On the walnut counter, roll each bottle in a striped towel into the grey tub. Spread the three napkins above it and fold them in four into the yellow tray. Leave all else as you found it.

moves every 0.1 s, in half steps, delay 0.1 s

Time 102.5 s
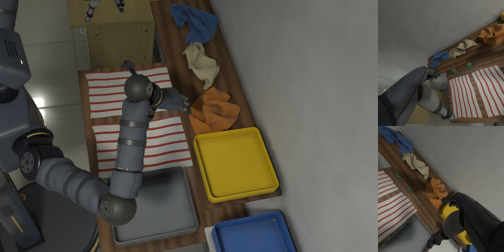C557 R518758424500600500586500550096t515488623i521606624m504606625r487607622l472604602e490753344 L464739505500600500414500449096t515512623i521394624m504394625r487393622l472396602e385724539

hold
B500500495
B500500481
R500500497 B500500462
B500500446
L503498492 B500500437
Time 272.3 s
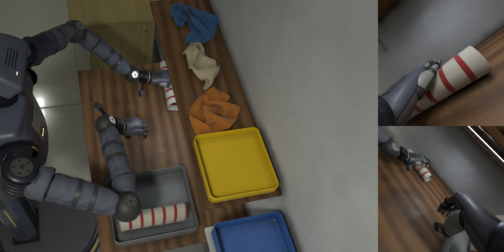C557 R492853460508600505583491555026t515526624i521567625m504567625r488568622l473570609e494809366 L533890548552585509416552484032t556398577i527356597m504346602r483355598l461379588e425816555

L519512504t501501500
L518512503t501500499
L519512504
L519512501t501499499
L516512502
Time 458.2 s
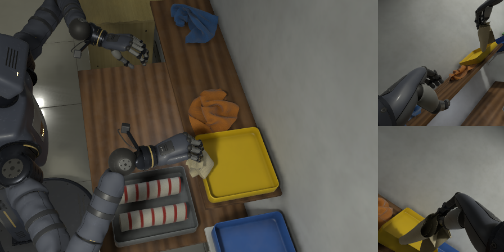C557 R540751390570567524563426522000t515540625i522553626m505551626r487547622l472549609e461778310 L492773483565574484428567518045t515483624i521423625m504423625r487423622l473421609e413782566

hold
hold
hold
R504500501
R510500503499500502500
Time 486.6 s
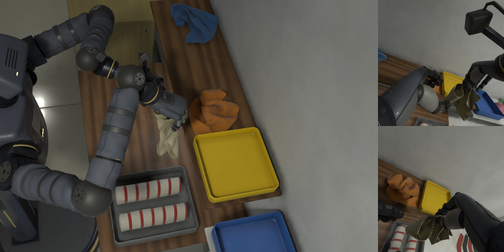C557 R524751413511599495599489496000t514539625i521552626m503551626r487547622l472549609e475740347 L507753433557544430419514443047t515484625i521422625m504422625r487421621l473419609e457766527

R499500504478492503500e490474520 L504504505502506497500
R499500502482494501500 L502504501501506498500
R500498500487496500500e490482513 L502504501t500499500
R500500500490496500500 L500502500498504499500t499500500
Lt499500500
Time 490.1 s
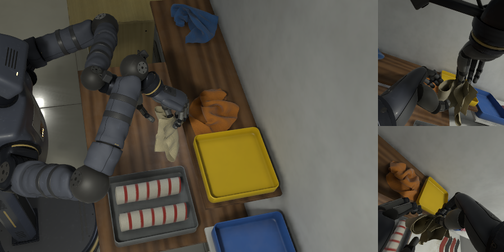C557 R525750414509597477600492505000t514539625i521552626m503551626r487547622l472549609e473734352 L514758423562547437424518438044t515482624i521423625m504422626r487423622l472421609e462764513

Lt500501500i500501500
Li500499500
Lt500498500i500501500m500501500r500503500l500503500
L500500500t500492499i500504499m500502499
Lt500497500i500502500m500501500
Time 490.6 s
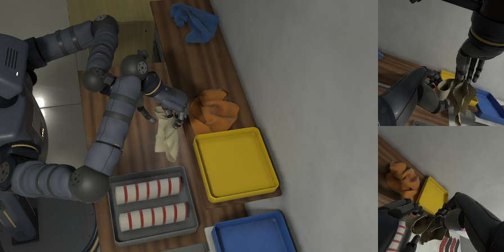C557 R524750414509597477600492505000t514539625i521552626m503551626r487547622l472549609e473734352 L514758422562547437424518438041t515480624i521425625m504424625r487424622l472423609e462764513

Lt500491499i500505500m500504500
Lt500501501i500502501r500503500l500503500
Lt500499500i500501500m500501500r500506500l500506500
Lt500491498i500505499m500503499r500507500l500507500
Lt502480494i500511497m500505498
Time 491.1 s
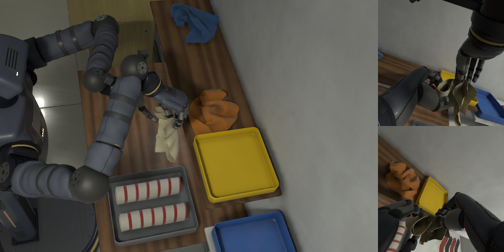C557 R525750414509597477600492505000t514539625i521552626m503551626r487547622l472549609e473734352 L514759422562547437424518438031t515475624i521429625m504428625r487430622l472428609e463764513

Lt502476492i500513497m500507498
Lt502482494i500510498m500506499r500502500l500502500
Lt501489496i499507498m500506499r500503500l500504500
Li499508498m500505500r500504500l500504500
Lt501491496i499510497m500505499r500504500l500504500
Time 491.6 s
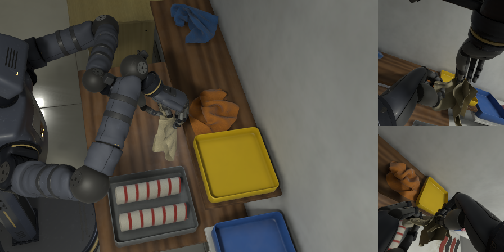C557 R525750414509597477600492505000t514539625i521552626m503551626r487547622l472549609e473734352 L514759422562547437424518438001t517454619i521439624m504437623r487435622l472434609e463764513

Lt501490496i500511497r500504500l500503500
Lt501489496m500504499l500503500
Li500512496m500505499r500502500
Lt501488495r500502500l500502500
Li499513496m500506499r500502500l500502500
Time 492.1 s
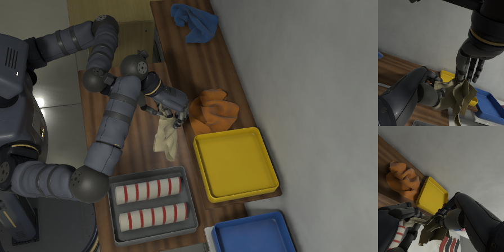C557 R525750414509597477600492505000t514539625i521552626m503551626r487547622l472549609e473734352 L514759422562547437424518438000t517453619i521438624m504438624r487440622l472438609e462764513

Lt501487494
Li499514495r500502500
Lt501486494i500515495m501506498l500502500
hold
Lr500501500
Lt501485493i499516495m500507497r500502500l500501500
hold
Li499516494l500501500
Lt501483492i499516494
Lr500501500l500501500
hold
L502498501
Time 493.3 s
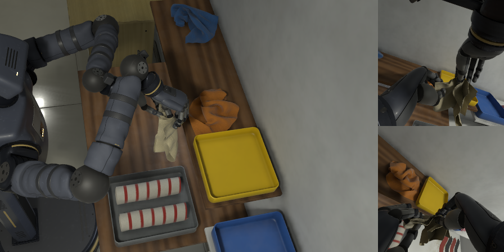C557 R525750414509597477600492505000t514539625i521552626m503551626r487547622l472549609e473734352 L514759422562547437424518438000t517454621i521439626m504440625r487445622l473443609e462764513

R498500499503498500500 L502498501502502501500i499517494m501507497
R500500497506494499500 L503496502504504501500
R501498496510490497500 L505494504504506501500
R500498493512486497500 L505492504504510501500
R499498492514484498500 L506490505506512502500
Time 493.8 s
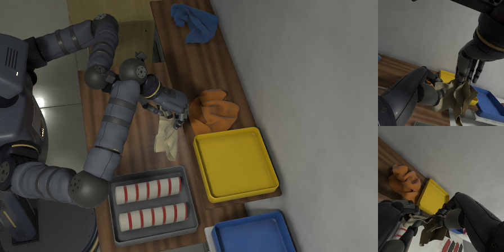C557 R525750413512598484599489512000t514539625i521552626m503551626r487547622l472549609e472737347 L515757423559550436421519442000t517454621i520439626m505441625r487445622l473443609e462764515

R498500493517482497500 L509488504509512502500
R499500492518480496500 L510486507509514502500
R499500492521480495500 L510486507509514502500
R499498492520480497500 L510488507508514503500
R500500493518480496500 L511488506510514503500
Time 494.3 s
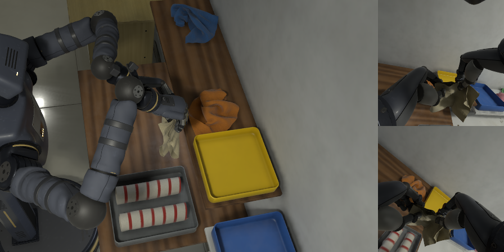C557 R525750412517599503595483527000t514539625i521552626m503551626r487547622l472549609e472745336 L518755424549556433414521454000t517454621i520439626m505441625r487445622l473443609e460764519

R502498491518480496500 L510486507509514502500
R500500493518480496500 L508486506509512502500e493490510
R499500492517482497500 L508488506506512502500e493492510
R500500493514486498500 L506490505506510502500
R499500494511490498500 L505492504504508501500r500501500
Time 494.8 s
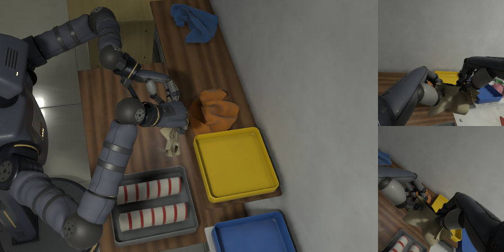C557 R525750411518596520589475539000t514539626i521553626m503551626r487547622l472549609e470753327 L520752425541562433409522466000t517454621i520439626m505441625r487445622l473443609e459762521

R500500497507492498500 L504494505503504500500l500501500
L504496505502502501500
R501500498502498501500
L499498504500500500500
R500500497500500500500
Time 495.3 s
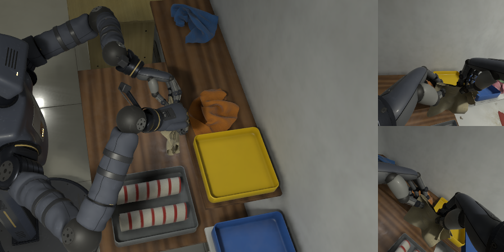C557 R525750411518595525587473542000t514539626i521553626m503551626r487547622l472549609e470755325 L520751426538563433408523469000t517454621i520439626m505441625r487445622l473444609e459762521

L500500503m500507497
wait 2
R501502498
Rt501513496i500492497m501496498
Rt501511496m501497498
Rt501510497i499493498
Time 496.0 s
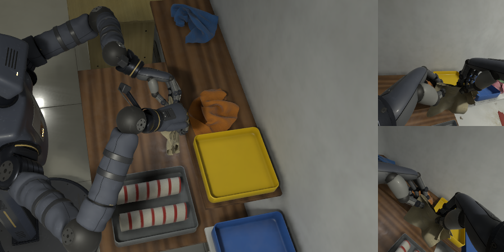C557 R525750411518595525587473542000t515539626i522552626m504551626r487547622l472549609e470755325 L520751426538563432408523469000t517454621i520439626m504441625r487446622l473444609e459762521

Ri499494498
Rt500509497
R501500496i499494498
Rt500509498
R502500494m500498499
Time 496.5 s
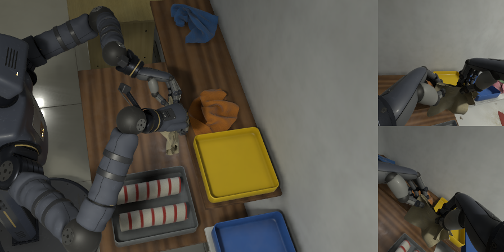C557 R525750410518595525587473542000t515538626i522552626m504550626r487547622l472549609e470755325 L520751426538563432408523469000t517455621i520439626m504441625r487446622l473444609e459762521

R502502491t500509498i499495498
R504502488e492498494
R503500485498502499500
R503498485
R505500484 Lt501481491
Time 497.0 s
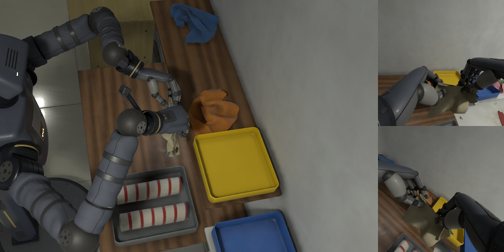C557 R525750408519595525587472541000t516538626i521553626m504551626r487547622l472549609e468755324 L520751425538563432408523469000t517455621i520440626m504441624r487446622l473444609e459762520

R506500482t499508497 Li500516494
R506500482 Lm500507498r500501500
R506500482
R505500479 Lt500480490l500501500
R505500479 Lt500479490i499517493
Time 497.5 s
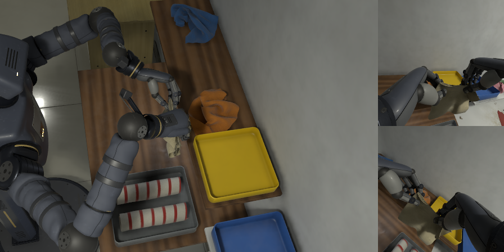C557 R526750405519595525587472541000t519537626i521553626m504550626r487547622l472549609e468756323 L520751425538563432408523469000t519456622i521441626m504443625r487446622l473444609e459762520

R505500479 Lr500501500
R506500482
R505500484 Lm500507497
R505500484 Ll500501500
R506498485
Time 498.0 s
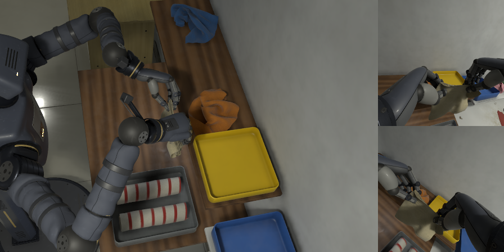C557 R527750402519595525587472541000t521537626i521553626m504549625r487547622l472549609e467757321 L520751425538563432408523469000t519456622i521441626m504443625r487447622l473445609e459762520

R504498488
hold
hold
hold
hold
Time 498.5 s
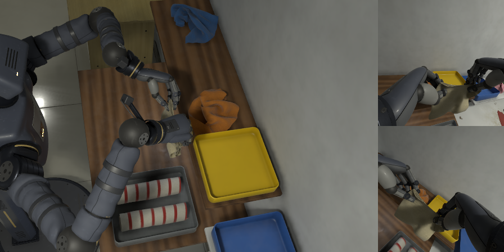C557 R527750401519595525587472542000t521537626i521553626m504550625r487547622l472549609e467758321 L520751425538563432408523469000t519456622i521441626m504444625r487447622l473446609e459762520

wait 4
Rt495511497i500494498m500498499
R502500494t495516495i499491497m500497499
R501500496t496522492i499488495m500495498
R501500498500502497500t496524491i498487495
R500502500
R500502500500502497500
R499500502
R499500502500500497500
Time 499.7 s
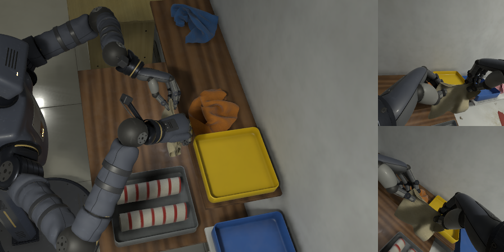C557 R527750402520595525586471541000t521540625i520555627m503549625r487547622l472549609e467758321 L520751425538563432408523469000t519456622i521441626m504444625r487447622l473446609e459762521

R499500502
R500500500498502499500
hold
hold
hold
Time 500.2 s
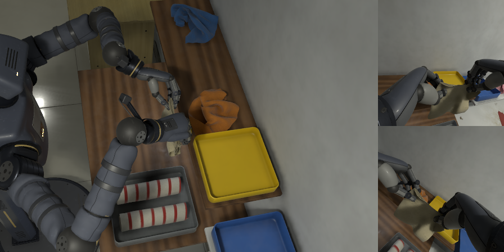C557 R527750403522595524586470541000t521540625i519555627m503549625r487547622l472549609e467758321 L520751426538563432408523469000t519456622i521441626m504444625r487447622l473446609e459762521

B501500500
B510500500
B524500500
B537500500
B540500500
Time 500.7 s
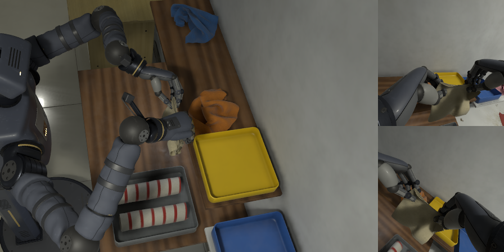C557 R533749404522594524586469541000t521540625i519555627m503549625r487547622l472549609e475758323 L527750427539563433408523469000t519456622i521441626m504444625r487447622l473446609e467762523

B533500500
B518500500
hold
hold
hold
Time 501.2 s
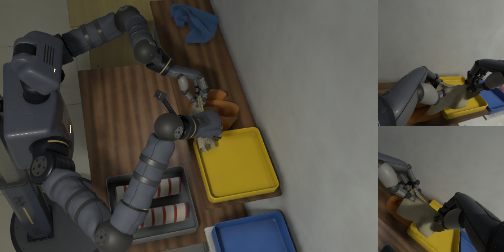C557 R547751408521595524586471541000t521540625i519555627m503549625r487547622l472549609e483758325 L540752431538563432408522469000t519456622i521441626m504444625r487447622l473446609e476761525

hold
hold
hold
hold
hold
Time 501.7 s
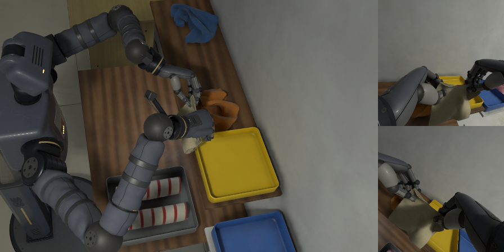C557 R546751407521595524586470541000t521540625i519555627m503549625r487547622l472549609e484758325 L539752430538563432408522469000t519456622i521441626m504444625r487447622l473446609e476762525

hold
hold
R496498499500500500500 L496498499
hold
hold
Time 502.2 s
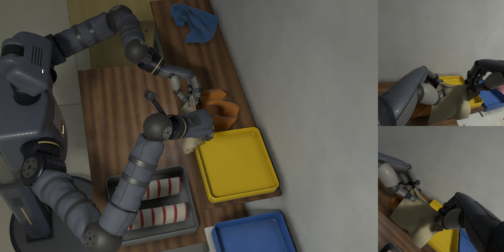C557 R544750407522595524586470541000t520540625i519555627m503549625r487547622l472549609e484758325 L537751430539563433408523469000t519456622i521441626m504444625r487447622l473446609e476762525

hold
L494498501
hold
hold
R507502500 L507502500
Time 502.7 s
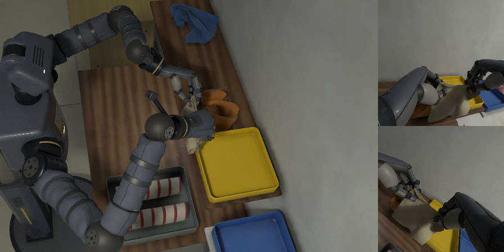C557 R544750407522595524586470541000t520540625i519555627m503549625r487547622l472549609e484758325 L537751430539563433408523469000t519456622i521441626m504444625r487447622l473446609e476762525

R512502497501500498500 L514502498501500498500
R519502491501500496500 L519500491504502498500
R525500486502500494500 L525500486505500496500
R536502482503500492500 L536500482506500495500
R547502477504500491500 L548500478508500493500
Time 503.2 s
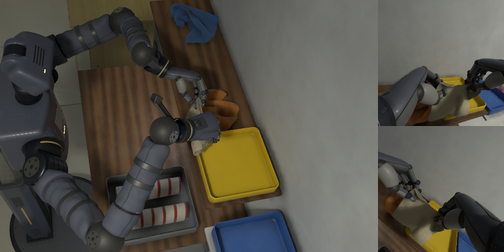C557 R550751405525593526585466540000t520540625i519555627m503549625r487547622l472549609e484760325 L543751427540564435408526470000t519456622i521441626m504443625r487447622l473446609e477762521

R555504476504500491500 L556502474509500492500
R558506476506500489500 L560502472509500492500
R557504473504502488500 L562502474509500492500
R557502473504502488500 L560500472507500490500e510494453
R556502474505500486500 L559500474508500489500e508492452
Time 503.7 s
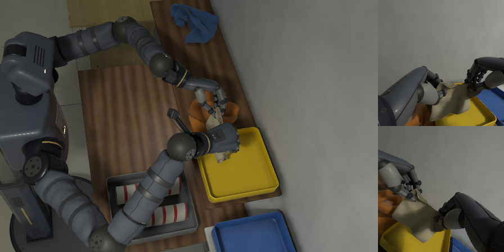C557 R566751398534589529581456538000t520540625i519555627m503549625r487547622l472549609e486764324 L560752420544566440410535473000t519456622i521441626m504443625r487447622l473446609e481761509

R558504476505500486500 L559502474510500490500e504484448
R558506476504500488500 L559504474509500492500e499476447
R557506477506500489500 L558502476509500492500e496470445
R551508481504502491500 L554504480506500492500e495476446
R546510484504502491500 L550508487505498494500e497488450
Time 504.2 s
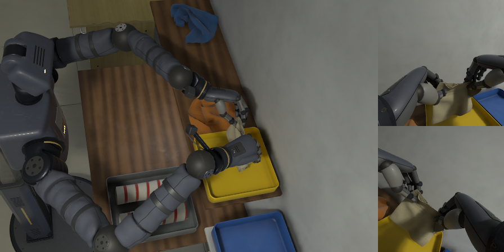C557 R580753392542584533577447537000t520540625i519555627m503549625r487547622l472549609e487767325 L574753414548568445413543476000t519456622i521441626m504443625r487447622l473446609e481757497

R543514492503500492500 L545512493504498495500e500502456
R538518499502500494500 L540516497502498494500
R535522503501500496500 L535522503
R532524507 L532524507500498497500
R527524507502502497500 L527524507
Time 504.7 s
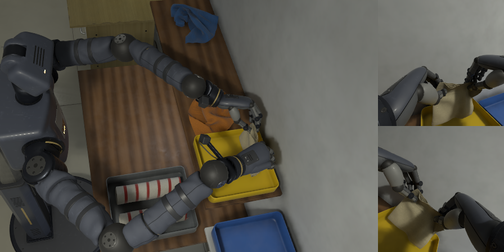C557 R592758391547582534574443535000t520540625i519555627m503549625r487547622l472549609e491770328 L586758413552567447415547476000t519456622i521441626m504443625r487447622l473446609e482759486

R520524507 L521524505
R512522504 L512524504
R506522502e497500498 L506522502
R496522499e496502492 L497522500
R488520499499500502500e491506488 L488520499
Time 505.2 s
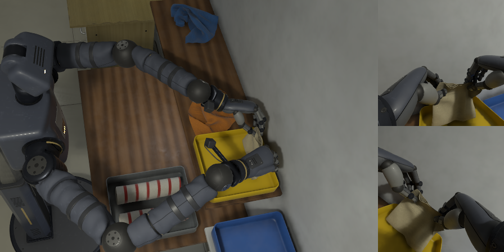C557 R595764392548581534574442534000t520540625i519555627m503549625r487547622l472549609e492771329 L590764414552567447415547476000t519456622i521441626m504443625r487447622l473446609e483763484

R482520497498498503500 L482520497502502501500
R478518493498498503500 L478520496500502503500
R475518494498500503500 L476518495500502503500
R475520494498500503500 L475520494500502503500e499494522
R475518494499500504500 L474520495500502503500e501498523
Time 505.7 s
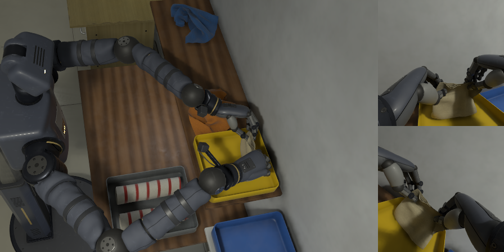C557 R589770390546583533575444536000t520540625i519555627m503549625r487547622l472549609e488774324 L584770413551568447414546477000t519456622i521441626m504443625r487447622l473446609e484763491

R475518494 L475518494499502504500e500502520
R475518497498500503500 L476518495501502506500e498498516
R476520495498498503500 L476518495502504504500e498500516
R476518495498498503500 L476516495
R475518494499500504500 L476518495500502503500
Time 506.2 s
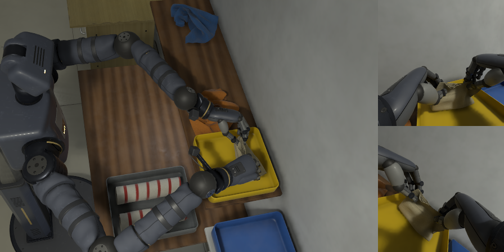C557 R583775389543584532576447537000t520540625i519555627m503549625r487547622l472549609e484776319 L577775411547569446413544480000t519456622i521441626m504444625r487447622l473446609e483764496

R475516497 L475518494
R476516495498500503500 L476518495500502503500e502510514
R476516495 L478516496500502503500e502514514
R478516496 L478514496500502503500e502510511
R479516495499498502500 L478516496e501504508
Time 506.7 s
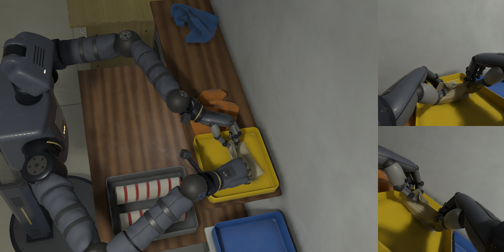C557 R577779388542586531577449537000t520540625i519555627m503549625r487547622l472549609e480777316 L572779410545571445411542481000t519456622i521441626m504444625r487447622l473446609e484766499

R479514495498498503500 L479516495
R479514495 L479514495500502503500
R482512497500500503500 L481512496
R485510497 L484510498
R488508499499500502500 L488508499
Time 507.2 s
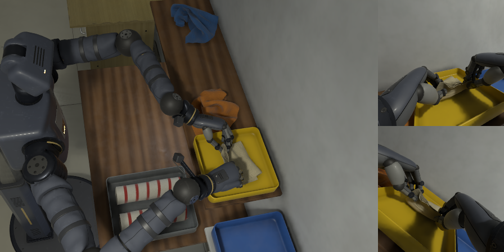C557 R571783386539587531578451538000t520540625i519555627m503549625r487547622l472549609e476779313 L566783409543571445410540482000t519456622i521441626m504444625r487447622l473446609e484767501

R491504498 L491506498
R494502498
R497500500
hold
hold
R500500500
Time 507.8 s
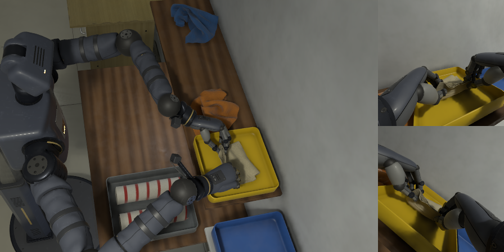C557 R570784386539587530578451539000t520540625i519555627m503549625r487547622l472549609e475780312 L565784408543571445410540482000t519456622i521441626m504444625r487447622l473446609e484768502

hold
hold
R500498500
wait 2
R500500500
L498500499
R497502500 L496502499
R496502499 L496502499502500501500
R494504498 L493504500504500501500
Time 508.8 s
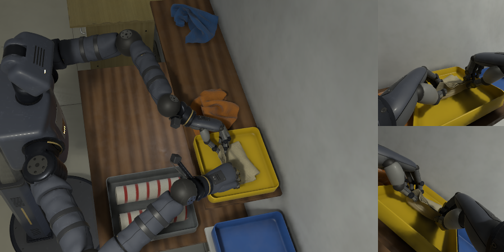C557 R570784386539587530578451539000t520540625i519555627m503549625r487547622l472549609e475780312 L564784408543572445410540482000t519456622i521441626m504444625r487447622l473446609e484768502

R491506498 L491504498506500499500
R491508498 L492504497506500499500
R491508498 L492504497507500500500
R491510498 L491506498507500500500
R491510498 L491506498506500499500
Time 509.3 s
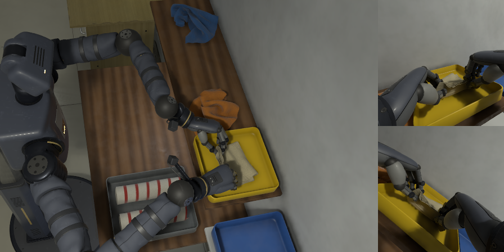C557 R568786385539587530578451538000t520540625i519555627m503549625r487547622l472549609e473781311 L562786408543575450410541484000t519456622i521441626m504444625r487447622l473446609e484766501

R491508498 L491506498506500499500
R493508500 L492508497507500500500
R493508500 L492506497507500500500r500501499
L494504498
R497502500 L497502500503500500500
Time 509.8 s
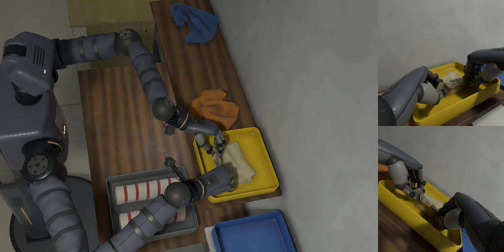C557 R566788385539587530578451538000t520540625i519555627m503549625r487547622l472549609e471781310 L560787407544577453410542487000t519456622i521441626m504444625r487447622l473446609e484766500

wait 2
R500500500 L500500500
hold
Rt497519493i501486495m501496498r500501500l500501500 Lt499481491i499516494m501505497l500499500
Rt496510496i501493497m501501499r500505500l500505500 Lt498492497i499510497m500502499r500497500l499497500
Rt495500499i501501499m501507500r500510500l499508500 Lt496505501i500503499m500499500r500494500l499494500
